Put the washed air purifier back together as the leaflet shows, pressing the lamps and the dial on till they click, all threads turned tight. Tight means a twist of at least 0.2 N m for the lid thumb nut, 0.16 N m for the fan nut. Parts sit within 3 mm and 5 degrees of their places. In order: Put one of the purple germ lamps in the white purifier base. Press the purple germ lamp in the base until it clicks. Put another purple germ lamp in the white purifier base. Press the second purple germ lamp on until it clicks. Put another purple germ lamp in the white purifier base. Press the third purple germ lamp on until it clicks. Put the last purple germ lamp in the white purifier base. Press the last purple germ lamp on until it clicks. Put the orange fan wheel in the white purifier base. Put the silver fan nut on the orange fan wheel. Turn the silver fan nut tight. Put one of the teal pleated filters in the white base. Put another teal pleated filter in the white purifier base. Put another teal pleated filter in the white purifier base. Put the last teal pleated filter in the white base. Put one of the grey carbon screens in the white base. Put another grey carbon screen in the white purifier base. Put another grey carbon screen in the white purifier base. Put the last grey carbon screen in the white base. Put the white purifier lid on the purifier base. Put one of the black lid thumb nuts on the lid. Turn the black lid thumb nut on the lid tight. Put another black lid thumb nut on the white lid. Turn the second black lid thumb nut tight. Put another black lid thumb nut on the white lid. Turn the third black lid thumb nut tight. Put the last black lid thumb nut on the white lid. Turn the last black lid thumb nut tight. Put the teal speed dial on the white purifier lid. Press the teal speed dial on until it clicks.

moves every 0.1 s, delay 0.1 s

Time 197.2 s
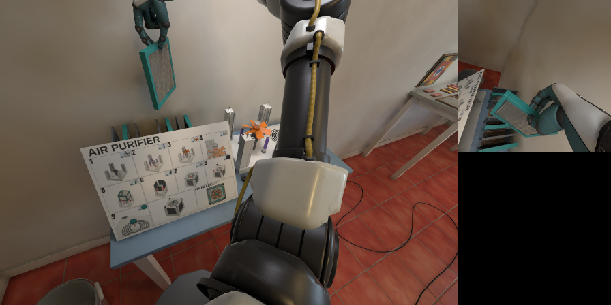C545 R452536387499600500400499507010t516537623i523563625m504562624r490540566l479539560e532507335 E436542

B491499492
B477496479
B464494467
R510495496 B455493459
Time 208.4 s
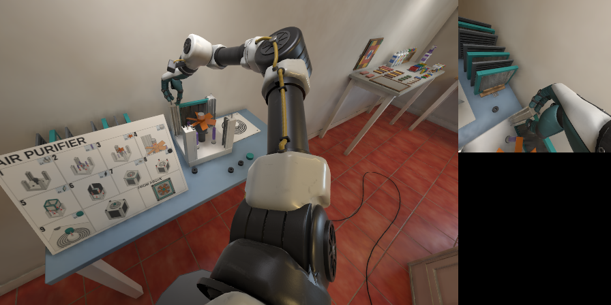C545 R451590410498600501410498543022t515528624i524566625m506565625r490540566l479539560e529528347 E436542

R479495465499482500500
R478498467500482500500
R478501469500481500500
R478504472500481500500
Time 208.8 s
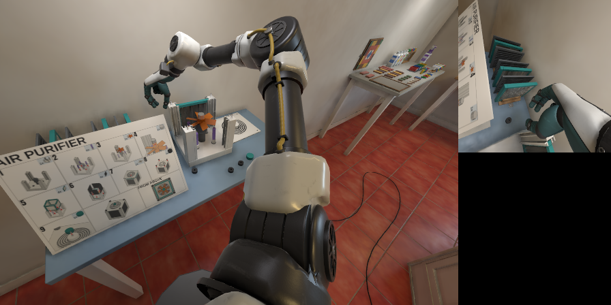C545 R441589396499600500401499516022t515528624i524566625m506565625r490540566l479539560e526524346 E436542

R477506474500482500500
R477509475500482500500
R478510477500481500500
R479510480500481500500
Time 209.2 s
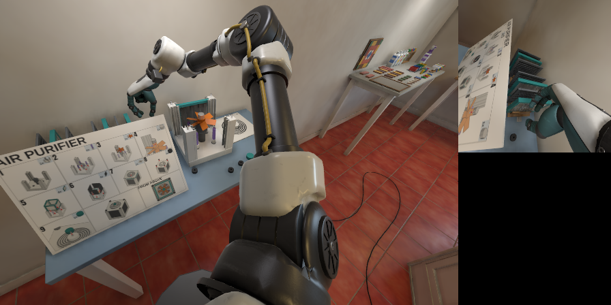C545 R431593386500600500401500488022t515528624i524566625m506565625r490540566l479539560e516521345 E436542

R483509483500483500500
R487508486501485500500
R493505491500489501500
R498502496500492501500
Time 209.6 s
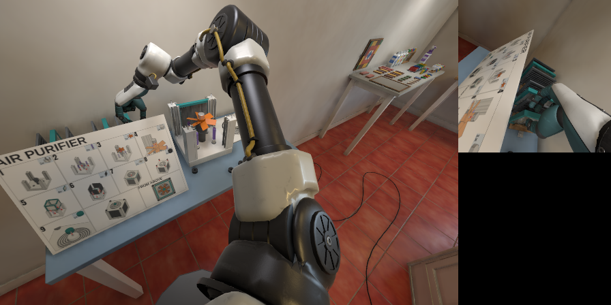C545 R424598380500600500407500464022t515528624i524566625m506565625r490540566l479539560e504522344 E436542

hold
hold
hold
R500498498
hold
